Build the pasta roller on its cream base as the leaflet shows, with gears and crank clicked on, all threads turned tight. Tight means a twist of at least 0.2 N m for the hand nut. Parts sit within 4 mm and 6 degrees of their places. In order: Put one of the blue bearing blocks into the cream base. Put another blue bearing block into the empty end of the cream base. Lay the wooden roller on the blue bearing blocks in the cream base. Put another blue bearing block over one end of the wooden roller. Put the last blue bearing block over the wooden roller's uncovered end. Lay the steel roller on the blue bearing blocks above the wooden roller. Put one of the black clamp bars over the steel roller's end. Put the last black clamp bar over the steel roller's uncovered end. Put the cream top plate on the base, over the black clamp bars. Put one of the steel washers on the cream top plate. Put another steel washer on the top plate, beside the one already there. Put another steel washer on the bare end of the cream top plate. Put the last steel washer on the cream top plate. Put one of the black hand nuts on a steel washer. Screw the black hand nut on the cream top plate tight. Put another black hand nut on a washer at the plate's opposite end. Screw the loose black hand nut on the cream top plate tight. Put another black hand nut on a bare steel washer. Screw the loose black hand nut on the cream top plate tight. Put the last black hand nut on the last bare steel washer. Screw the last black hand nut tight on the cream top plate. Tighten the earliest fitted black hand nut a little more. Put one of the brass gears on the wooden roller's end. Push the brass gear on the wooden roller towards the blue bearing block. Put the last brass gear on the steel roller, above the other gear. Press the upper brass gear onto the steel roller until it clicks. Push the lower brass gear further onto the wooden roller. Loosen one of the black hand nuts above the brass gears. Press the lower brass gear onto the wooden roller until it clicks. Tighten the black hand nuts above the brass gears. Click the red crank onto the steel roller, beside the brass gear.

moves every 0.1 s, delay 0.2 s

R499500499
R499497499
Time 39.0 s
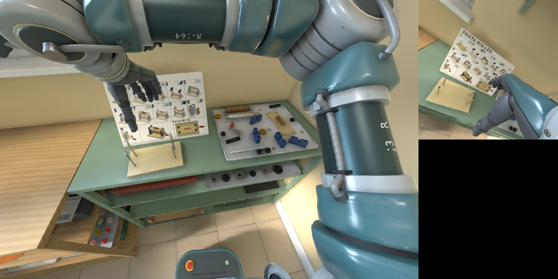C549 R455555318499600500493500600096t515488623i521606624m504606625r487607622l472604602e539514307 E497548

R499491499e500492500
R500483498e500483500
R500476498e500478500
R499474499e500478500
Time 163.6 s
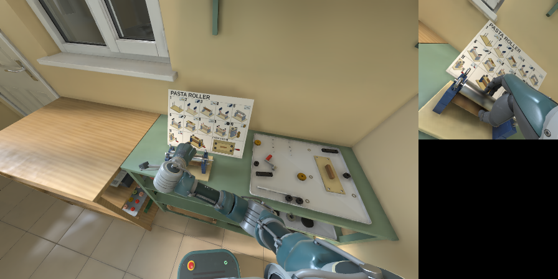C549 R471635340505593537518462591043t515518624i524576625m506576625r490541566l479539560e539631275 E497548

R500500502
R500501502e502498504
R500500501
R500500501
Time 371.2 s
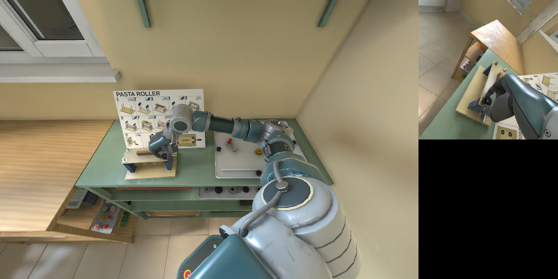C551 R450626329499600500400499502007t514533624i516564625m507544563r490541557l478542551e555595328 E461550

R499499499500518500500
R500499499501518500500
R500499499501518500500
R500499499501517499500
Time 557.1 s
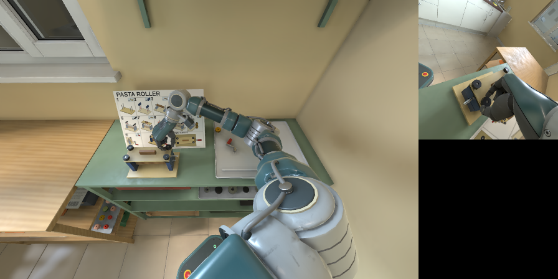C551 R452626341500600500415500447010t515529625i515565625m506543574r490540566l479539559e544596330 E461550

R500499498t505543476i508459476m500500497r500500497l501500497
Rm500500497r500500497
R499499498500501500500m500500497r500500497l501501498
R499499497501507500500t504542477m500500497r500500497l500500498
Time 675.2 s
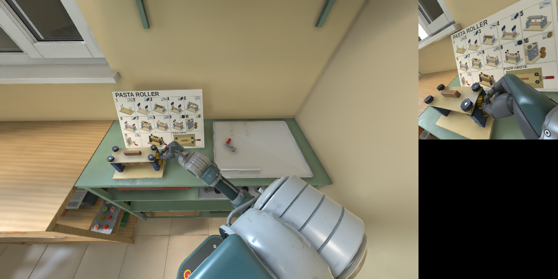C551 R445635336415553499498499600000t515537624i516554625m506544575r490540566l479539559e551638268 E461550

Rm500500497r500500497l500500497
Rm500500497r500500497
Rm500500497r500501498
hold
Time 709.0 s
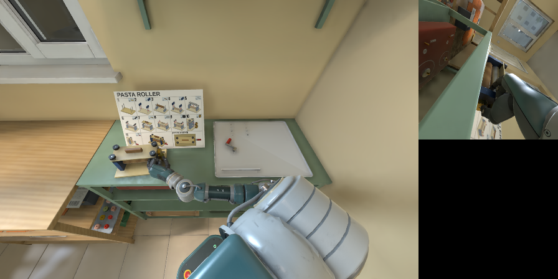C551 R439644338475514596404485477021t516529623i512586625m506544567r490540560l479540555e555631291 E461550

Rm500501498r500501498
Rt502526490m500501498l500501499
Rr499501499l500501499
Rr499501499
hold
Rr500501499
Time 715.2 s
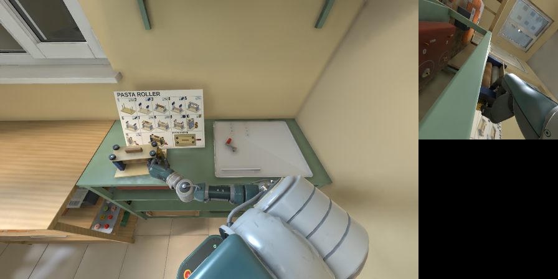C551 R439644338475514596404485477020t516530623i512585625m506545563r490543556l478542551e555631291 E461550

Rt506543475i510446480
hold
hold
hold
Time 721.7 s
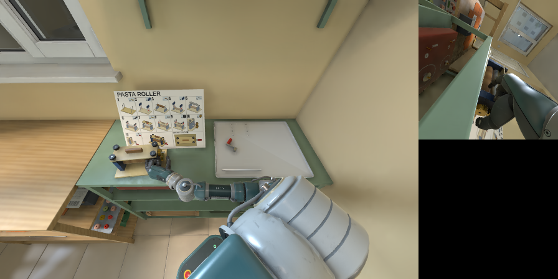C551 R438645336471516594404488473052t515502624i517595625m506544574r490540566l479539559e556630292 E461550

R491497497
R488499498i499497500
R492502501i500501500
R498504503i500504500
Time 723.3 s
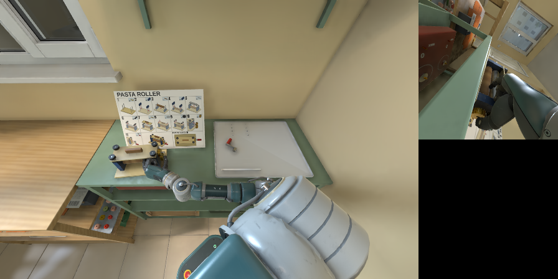C551 R434645336472515595404488473052t515502624i515595625m506543573r490540566l479539559e553631292 E461550

Ri503495501m500500504
Ri503493501
Ri503492501
Ri503491501m501501505
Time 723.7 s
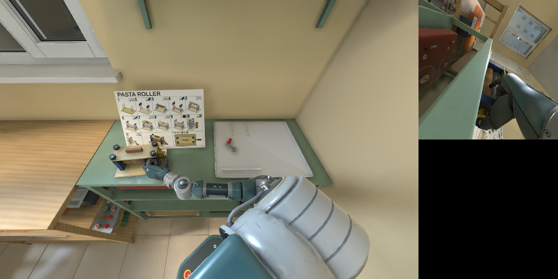C551 R434646337469516594405489471052t515502624i515597625m506543573r490540566l479539559e553630294 E461550

Rt500506500i501490501m501501503
Ri500490501m500501502
hold
Rt500499500
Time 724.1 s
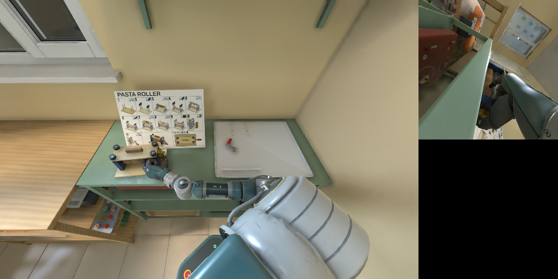C551 R434646337469516594405489470050t515504624i515597624m507543573r490540566l479539559e554630294 E461550

Rt500499500m500500502
hold
Rt500505500i501490502
Rt501517500i502479502m500499500r500500498l500500498
Rt502530497i503465499m500500497r500500497l501500497
Rt503539493i504455495r500500497
Rt503538493m500500497r500500497l501501497
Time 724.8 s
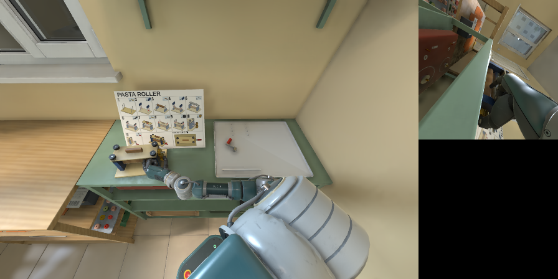C551 R434646336468516594405490470049t514507624i514597624m506544572r490540565l478539558e554630294 E461550

Rt503537492i506455494m500500497r500500497
Rm500500497r500500497l500501498
Rt501526495i505469497m500500497r500500497l500500498
Rt501517498i504479499m500500497l500500498
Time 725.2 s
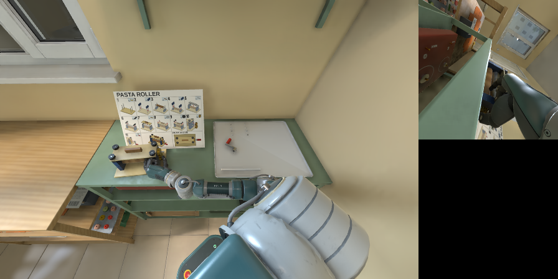C551 R434645337467516593406489469038t516513625i512588625m506544568r490540561l479540555e554629294 E461550

R498505510500505497500t500511499i503486500m500500497r500501497l500501498
Rt499495500i503498501m500500506r500500505l500499504
Rr500500505
Rt499495500i504497501
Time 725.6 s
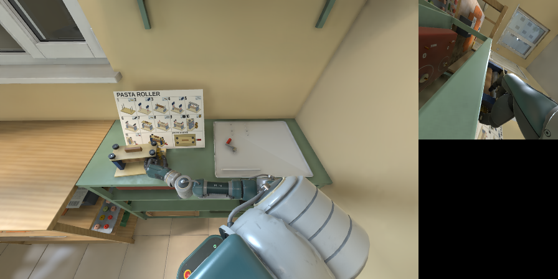C551 R434645337468515593405489469037t516512625i512586625m506544564r490540558l479540552e554629294 E461550

Rt500498500i505497501m500500505r500500502l500500502
Rt501500500r500500502l500500502
Rt500501500i505496501r500500502
Ri506496501r500500502l501500502
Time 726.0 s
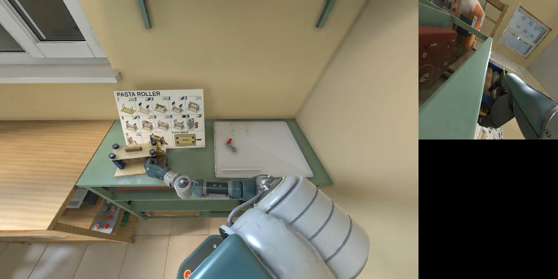C551 R434645337469516594405489470042t515508625i513586625m506543573r490540564l478539558e553630294 E461550

Rt500501500i506495501
hold
R500504507
Ri502495500
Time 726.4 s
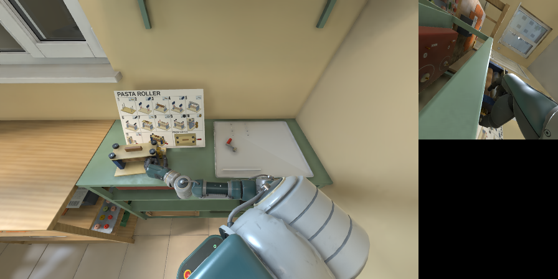C551 R434646337469516594405490471041t515509625i517586626m506543574r490540566l479539560e554630294 E461550

hold
Ri501494500
Ri499494500
hold
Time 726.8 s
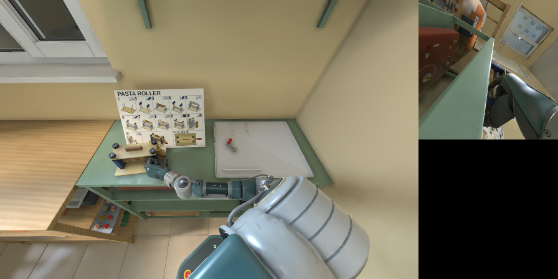C551 R435646337470516594405490471040t515509625i519586626m506543574r490540566l479539560e554630294 E461550

Ri499494500
Ri500493500
Ri499493500
hold
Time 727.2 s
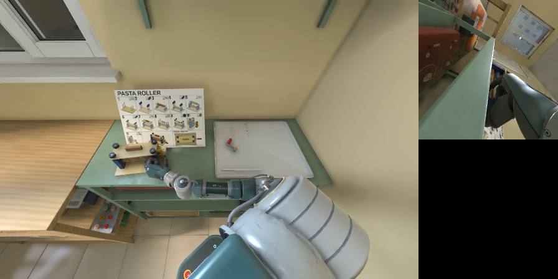C551 R435647338470517594405491471040t515509625i518586625m506543574r490540566l479539560e554630294 E461550

Ri499493500
Ri498493500
hold
Ri498493500
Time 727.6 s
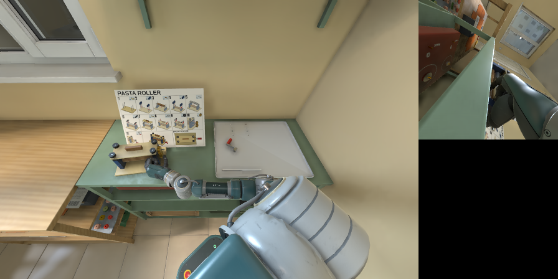C551 R435647338470517594405491472040t515509625i517585625m506543574r490540566l479539560e554630293 E461550

Ri499493500
hold
hold
hold
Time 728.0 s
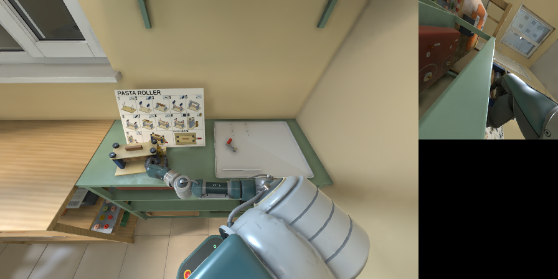C551 R435647338471517594405491472040t515509625i514584625m506543574r490540566l479539560e554630293 E461550

hold
Ri501495500
hold
Rt500501500i501494500
Rt500504500
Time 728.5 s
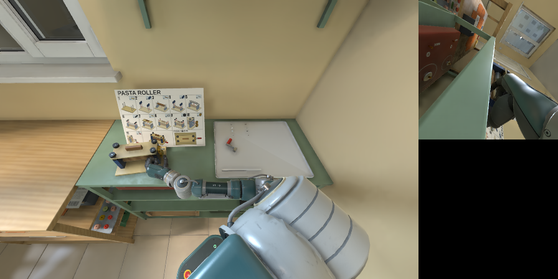C551 R435647338471516594404491472039t515509625i514583625m506543574r490540566l479539560e553630293 E461550

Ri501495500
Rt500499500i501495500
hold
hold
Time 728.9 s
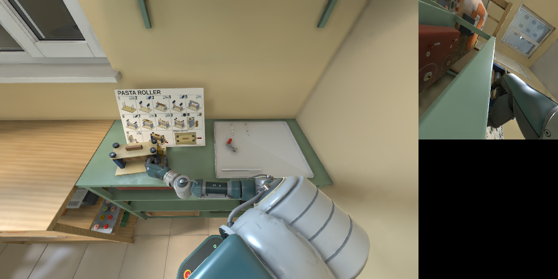C551 R435647338471516594404491472038t515510625i515582625m506543574r490540566l479539560e553630293 E461550

Ri500495500
Ri500499500
Rt500510499i501490499m500500499r500500499l500500499
Rt502524497i503476496m500500497r500500497l500500497
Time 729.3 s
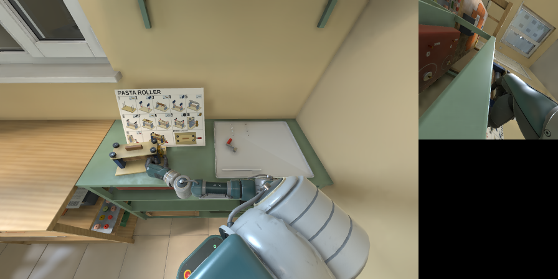C551 R435647338471516594404491472039t515508625i515581625m506543574r490540566l479539560e553630293 E461550

Rt503537492i505463490
Rt503537490i504467489m500500497r500500497l501500497
Rt500501500i497516503m500500502r500500502l500500502
Rt500497501i496522504m500500503r500500502l500500502
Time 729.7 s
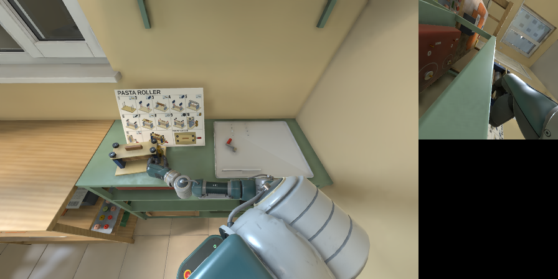C551 R435647338472516594404491473017t515519624i518559622m506543572r490540563l479539557e553630293 E461550

Ri497525504m500500502l500500503
Ri497522502m500500501r500500501
hold
Rt501503500
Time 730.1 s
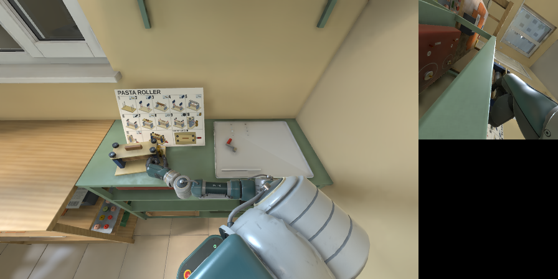C551 R435647338472516594404491473032t515515625i514580626m506543574r490540565l479539559e553630293 E461550

Ri501499500
Rt501504499i501496500
Ri501494500
Rt500505499i501493500
Ri501492500
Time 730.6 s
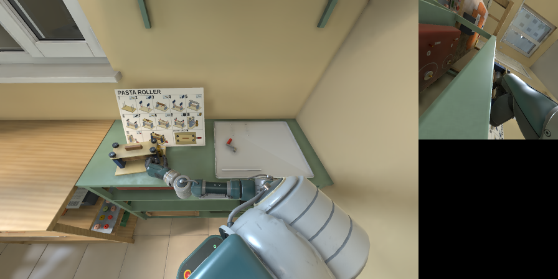C551 R435647338472516595404491473035t515515625i514587626m506543574r490540566l479539560e553630293 E461550

Rt500505500i501491500
Rt500506500i501491500
Ri501492499
Rt500503499i501496499
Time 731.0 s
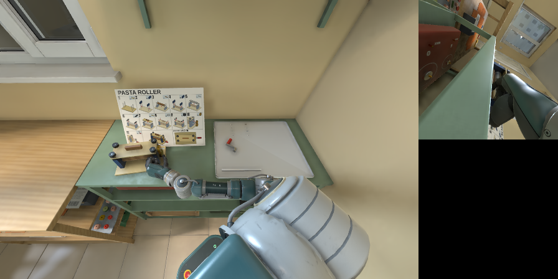C551 R435647338471516594404491473032t515515624i515581626m506543574r490540566l479539560e553630293 E461550

R501498497t500496500i501504500
R502496491t500489500i500513501
R502494485t500487500i500513500
R502494484t500491500e503500499
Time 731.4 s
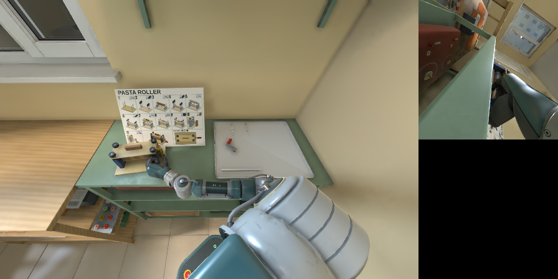C551 R435646338472516594404491473030t515515624i516577625m506543574r490540566l479539560e554629293 E461550

R501495488
hold
Ri499500500
hold
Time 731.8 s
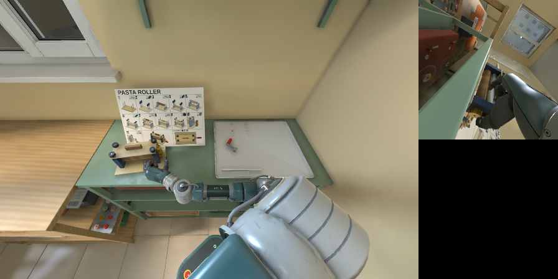C551 R436644333472516594404491473048t515503625i516590625m506543574r490540566l479539560e555629292 E461550

hold
R498499501497502500500
R496498505493505501500
R495496507491507501500
R495497508491507500500
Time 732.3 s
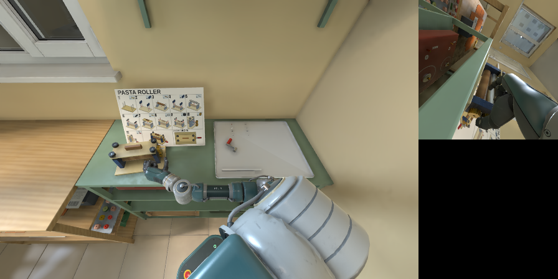C551 R436644333473518595404491474049t515503625i515590625m506543574r490540566l479539560e554630292 E461550

R496499508494504500500
R497503509
R500505507
R501505503
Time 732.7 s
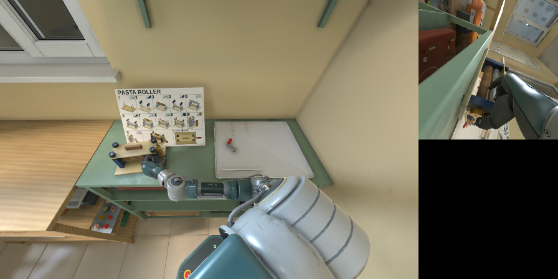C551 R434643337481529594402487484049t515503625i515590625m506543574r490540566l479539560e549631294 E461550

R503506502
R503507501i502499501
R503507502
R503506503i502497501
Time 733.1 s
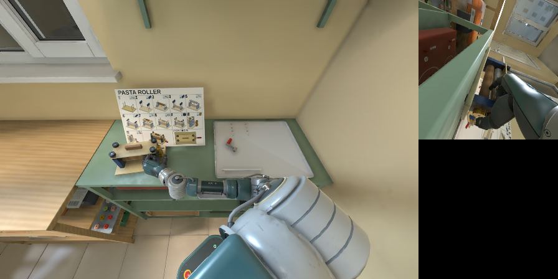C551 R434645339480529594402486483050t515503625i513592625m506543574r490540566l479539560e549630294 E461550

R504504503i502496501
R503500503
R503497503i501494501
R503496504i500493501
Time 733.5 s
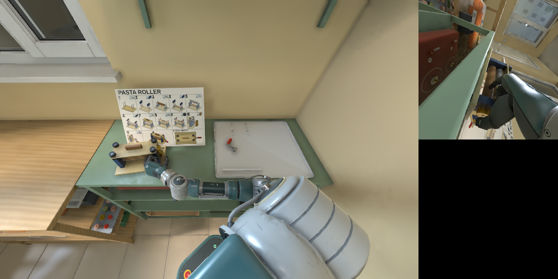C551 R435647338479529593402487483051t515503625i515594625m506543574r490540566l479539560e551631293 E461550

R503496504500502500500i500492501
R502495504
R503496505i499491500
R503497505i499491500
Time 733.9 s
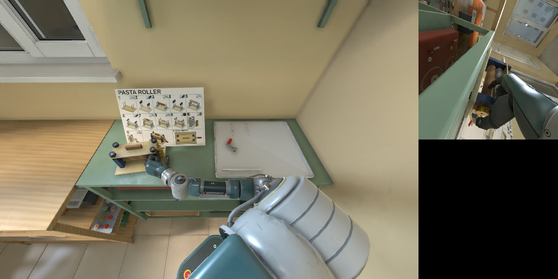C551 R436646339479530593402487483051t515503625i516594626m506543574r490540566l479539560e552630294 E461550

R503496502
R503495498i499492500
R502496491
R501496483
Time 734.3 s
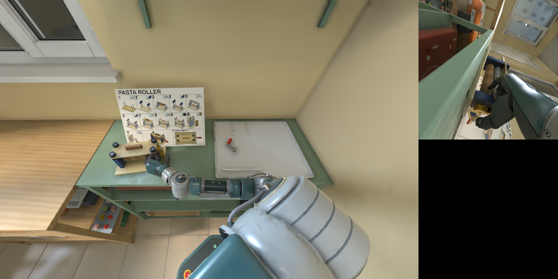C551 R437644339480530593402486483048t515503625i515589625m506543574r490540566l479539560e553629294 E461550

R501497483i500504500
Ri500506500
Ri500506500
hold
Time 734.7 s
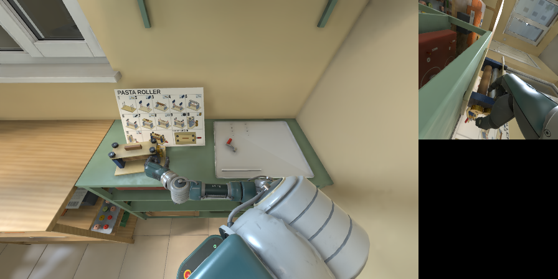C551 R438643334481529594402487484046t515503625i515584625m506543574r490540566l479539560e553630292 E461550

Ri500499500
R505496495499500501500t500505500i500493500
R515490491498501502500t500511500i500488500e515494502
R521487491492503505500t500511500i500488500e520493499
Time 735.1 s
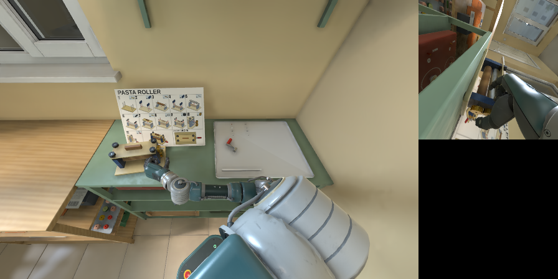C551 R438643334481529594402487484049t515503625i515590625m506543574r490540566l479539560e553630291 E461550

R521489494484505510500t500510500i500488500e519495494
R518492497480507514500t500510500i500488500e516497491
R516494499478508515500t500509500i500488500e514498491
R515495501477508515500t500509500i501488500
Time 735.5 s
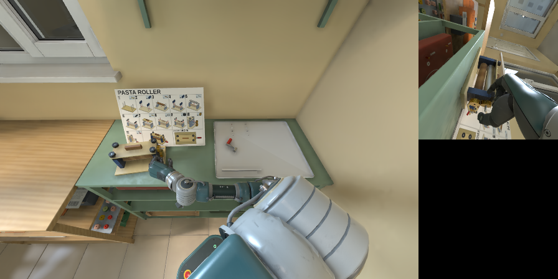C551 R445639331482540590403477491030t515514625i515576625m506543574r490540566l479539560e560628290 E461550

R515495501477508515500t500510500i500494500
R515495501478508516500t500511500i501494500
R515496501478508516500t500504500i500498500
R515497501477507515500t501513495i503483494m500500499r500501499l500500499
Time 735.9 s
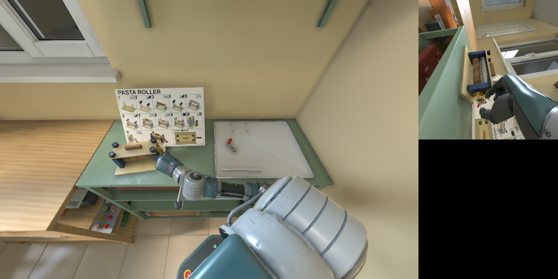C551 R452638331480564574411456513012t515525625i515562626m506543574r490540566l479539560e566627287 E461550

R514496502477507515500t500503500i500498500m500500501r499500500l500501500
R511498503478508515500t501507498i501494498m500501500
R506500505478508515500t502521491i503483491m500500498r500500498l500500498
R501502507477508515500t499499501i499504501m499500500r500500501l500499500
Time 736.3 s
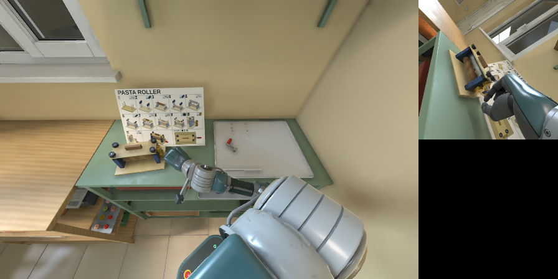C551 R458637331470580552426446540000t516537623i517551623m506543574r490540565l479539559e572625283 E461550

R497504509477508515500t500504499i500497499m500499500r500501500e498501499
R494505510478508515500t500497501i499503501m500500497r500500497l501500497e494503500
R491507511478508515500t500497502i499505502m500500501r500500501l500500501
R490508511477508516500t500496502l500500501
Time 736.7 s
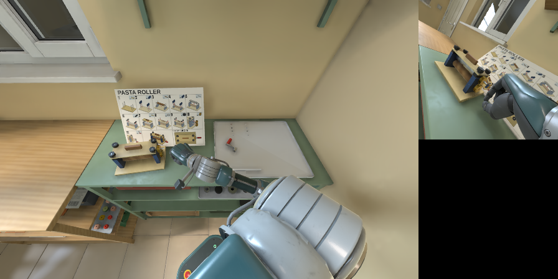C551 R459638334455585527444449566000t515539623i517553624m506543574r490540565l479539559e572626281 E461550

R490507511477508516500r500500502l500500502
R490507511478507515500r500500501
R490508511478507515500
R490508510478508514500
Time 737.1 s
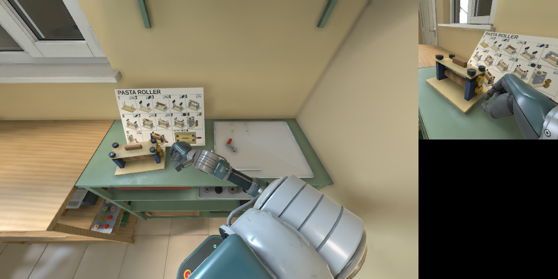C551 R455641338438578505464465586000t515536625i516557626m506543574r490540566l478539559e567629280 E461550

R491507509479507514500
R493506507483506512500
R495504505488504508500
R497502502493503504500
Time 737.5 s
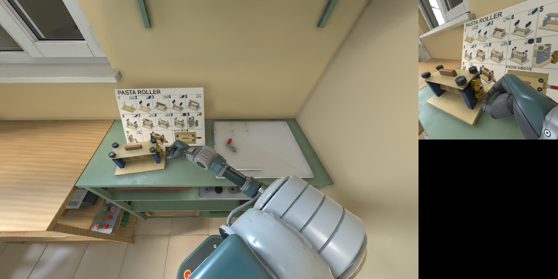C551 R450644342422561489478490597000t515536625i516558626m506543574r490540566l479539559e562632279 E461550

hold
hold
R500500499
hold
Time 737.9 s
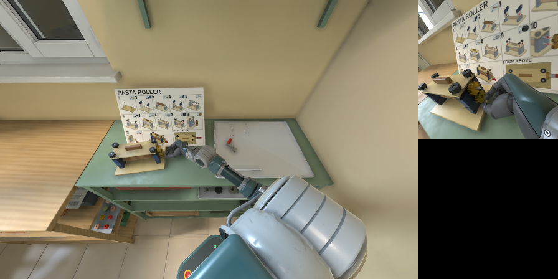C551 R448645344416553486484501599000t515536625i516558626m506543574r490540566l479539559e559633278 E461550

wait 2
R498499498
R496498497
R495498497
R494499498
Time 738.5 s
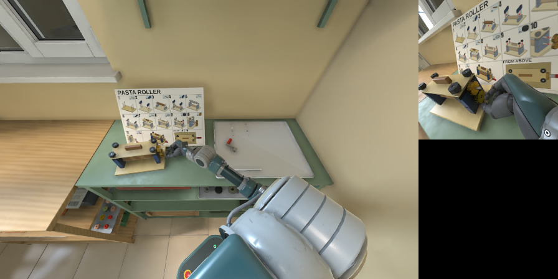C551 R448645344417553486484500599000t515536625i516558626m506543574r490540566l479539559e559633279 E461550

R494499498
R495499498
R495499498
R495500498
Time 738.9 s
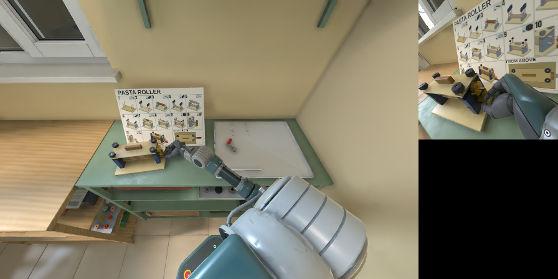C551 R446645343417553486484500599000t515536625i516558626m506543574r490540566l479539559e557634278 E461550

R495500498
R496499498
R500499499
Ri500502500
